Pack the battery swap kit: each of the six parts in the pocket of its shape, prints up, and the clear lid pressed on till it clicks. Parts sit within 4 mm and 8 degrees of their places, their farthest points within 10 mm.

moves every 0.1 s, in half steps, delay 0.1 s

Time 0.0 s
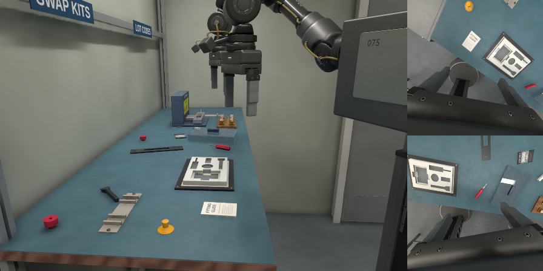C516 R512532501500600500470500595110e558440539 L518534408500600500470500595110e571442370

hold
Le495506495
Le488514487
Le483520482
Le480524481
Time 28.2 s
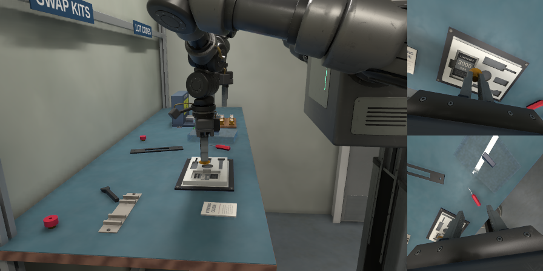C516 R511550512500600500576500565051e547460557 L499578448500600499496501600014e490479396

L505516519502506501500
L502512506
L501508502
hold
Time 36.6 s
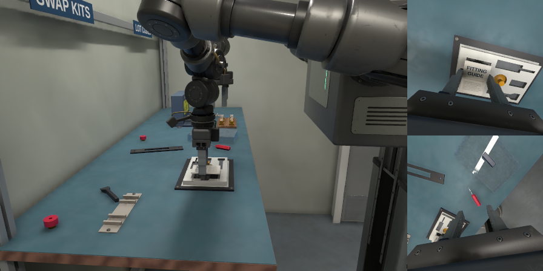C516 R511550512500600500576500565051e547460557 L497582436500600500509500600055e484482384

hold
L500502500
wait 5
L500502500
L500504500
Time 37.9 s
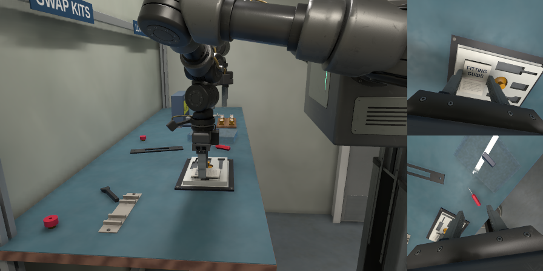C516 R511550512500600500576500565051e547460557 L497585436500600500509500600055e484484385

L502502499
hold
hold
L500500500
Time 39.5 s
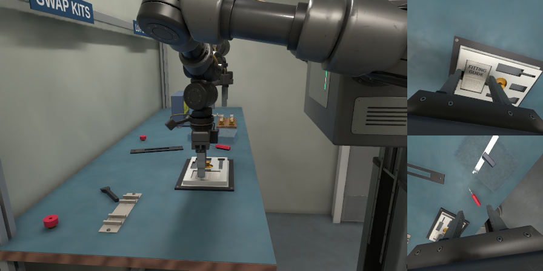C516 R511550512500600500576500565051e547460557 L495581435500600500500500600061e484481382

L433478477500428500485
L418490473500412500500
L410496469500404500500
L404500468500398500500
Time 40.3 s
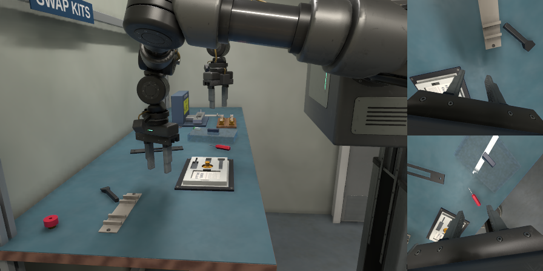C516 R511550512500600500576500565051e547460557 L463577424500600500406500535046e481487370

L406500468500398500500e501502512
L410500473499404502500
L420504474501414502500
L438514480501432502500
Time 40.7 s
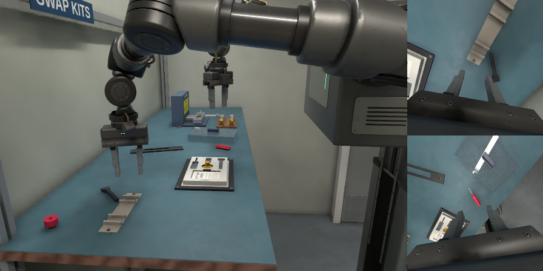C516 R511550512500600500576500565051e547460557 L444578418500600500405500468046e481489374

L454524484500450500500
L473528491498470501500
L484524496499484502500
L493516498
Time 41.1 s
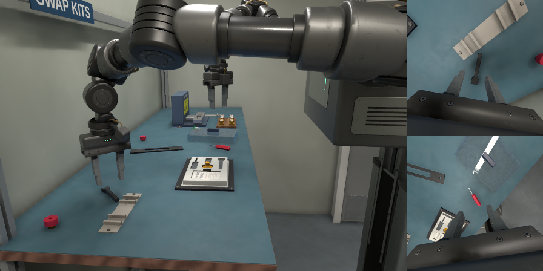C516 R511550512500600500576500565051e547460557 L436582416501600500420500440046e481495378

L498510499500498500500
hold
hold
hold
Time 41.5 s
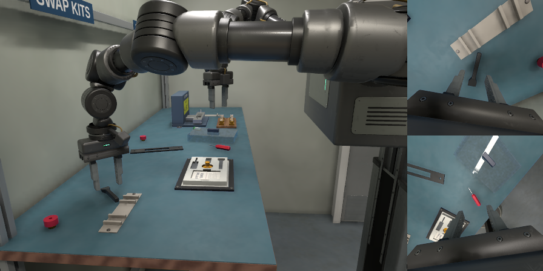C516 R511550512500600500576500565051e547460557 L436584415500600500421500439046e481496378

hold
hold
hold
L502508499500500500476
L503516497500498500500
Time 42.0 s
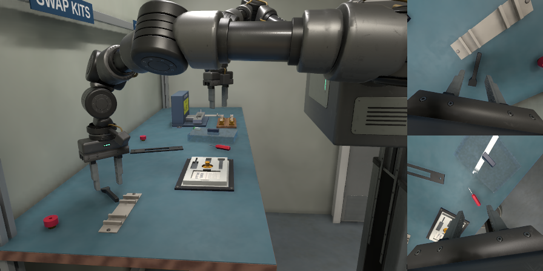C516 R511550512500600500576500565051e547460557 L436584415500600500421500439046e481497378

L505524496
L503522497
L502518499
L500512500
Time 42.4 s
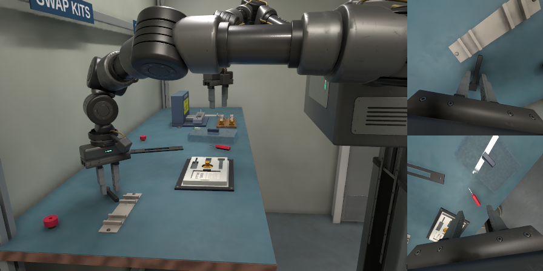C516 R511550512500600500576500565051e547460557 L436588415500600500421500438022e481499378

hold
hold
hold
L501498498500500500486
hold
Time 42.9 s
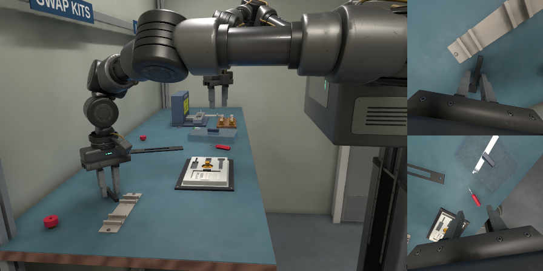C516 R511550512500600500576500565051e547460557 L436589415500600500421500438022e481500378

L500500500
hold
hold
hold
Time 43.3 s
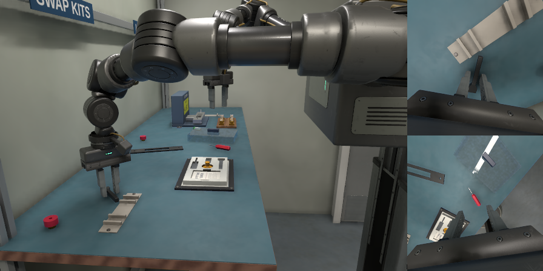C516 R511550512500600500576500565051e547460557 L436589415500600500421500438017e481500378

hold
hold
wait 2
L500484500
L502468499
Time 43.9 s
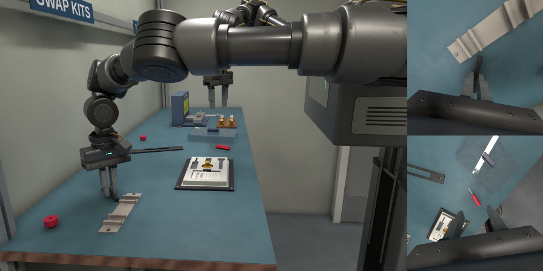C516 R511550512500600500576500565051e547460557 L436588415500600500421500438009e481499378

L502448501
L509442504500502500500
L520446511501506502500e502450483
L539464520500510500500e502458485
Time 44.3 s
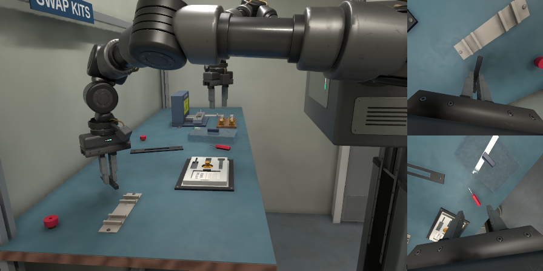C516 R511550512500600500576500565051e547460557 L438578416500600500420500440009e481491375

L561482533500518500500e502468485
L581494546499524498500
L598498556500528500500
L609500563500532500500e508476521
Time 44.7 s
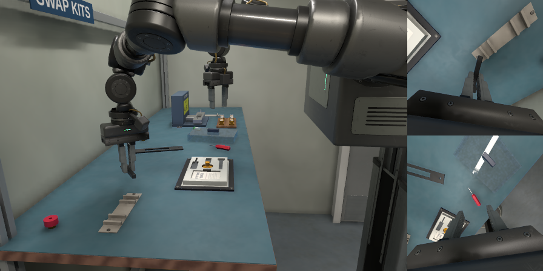C516 R511550512500600500576500565051e547460557 L452576424500600499412499452009e481487374

L616500566500534500500e510474530
L620500566499534498500e513478540
L620500566501534498500
L618500567501534498500
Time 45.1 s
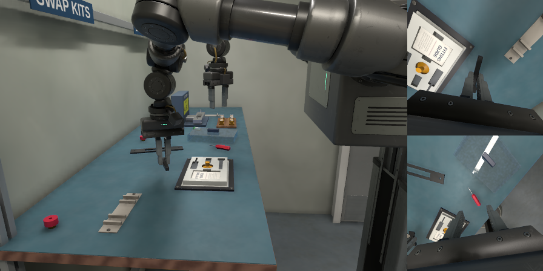C516 R511550512500600500576500565051e547461557 L475576437500600500404499473009e484483382

L616500566499534498500
L616500566500534500500
L608500561500532500500
L599500558500528500500
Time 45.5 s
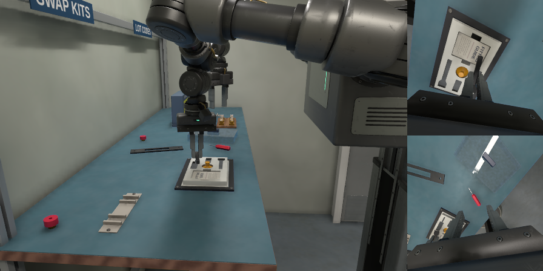C516 R511550512500600500576500565051e547460557 L498576450499600500400499496009e488482395

L578502543499522498500
L559506532499516498500
L534516518502510499500
L517524510502506499500
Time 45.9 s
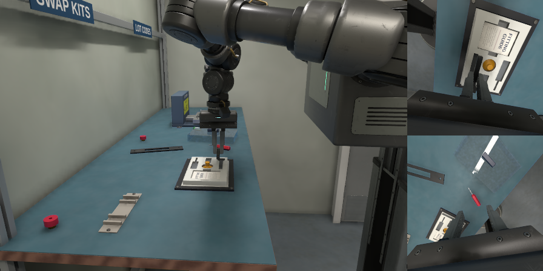C516 R511550512500600500576500565051e547460557 L510577457500600499400500507009e492483403

L507524502
L502520501
L500512500
L500508500
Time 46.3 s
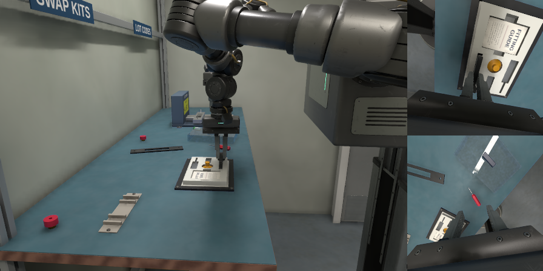C516 R511550512500600500576500565051e547460557 L511581458500600500400500509009e493486406

hold
hold
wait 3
L499500498494500502500
L499498498488502503500
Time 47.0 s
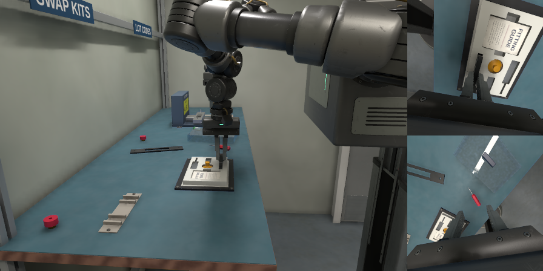C516 R511550512500600500576500565051e548460557 L511582458500600499400500509009e493487406

L499498498484502502500
L499500498484502502500
L499500498488502503500
L498500499492500502500
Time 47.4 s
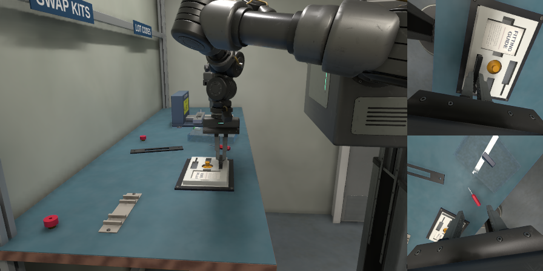C516 R511550512500600500576500565051e547460557 L511582458498599489401499511009e497486412

L499500498496500501500
L500500500
hold
hold
hold
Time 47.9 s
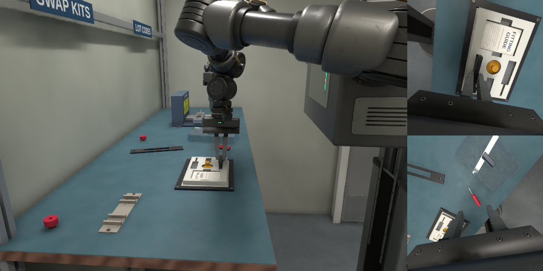C516 R511550512500600500576500565051e547460557 L511582458498599488401499511009e498486413

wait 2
L500502500
L500504500
L500510500
L500514500
L500514500
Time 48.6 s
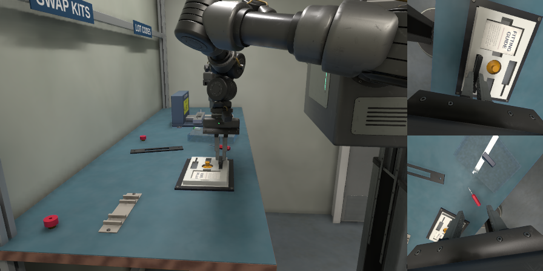C516 R511550512500600500576500565051e547460557 L510582458498599488401499511009e498486414

L500510500
hold
hold
hold
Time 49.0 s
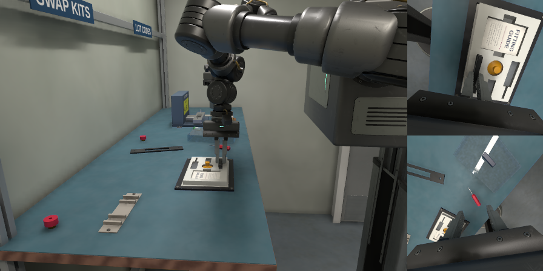C516 R511550512500600500576500565051e547460557 L510585458498599488401499511009e498488414

L502500499500500500506
hold
hold
L500500500
hold
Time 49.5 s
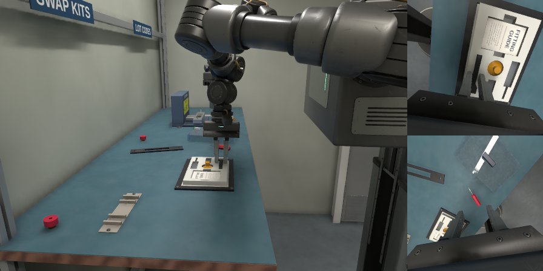C516 R511550512500600500576500565051e547460557 L511585458498599488401499511016e498488414

hold
R499502502500502500517 L499492498
R498504509500504500500 L499480498
R494514522500512500500 L495458491
R488522541500522500500 L491436482502500499500e494442472
R479534568500538500500 L481416460e490412449
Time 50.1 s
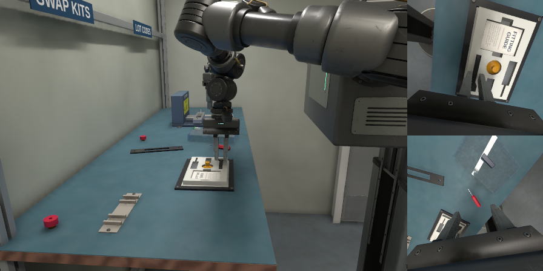C516 R511552515500600500580500560068e548463559 L510579457498599488401499511015e497482411

R471540591500550500500 L471404441504500499530e486402425
R466546609500560500500 L461400417504500499500
R463548620500566500500 L454404401506500498500
R460550627502568499500 L449420390506500498500
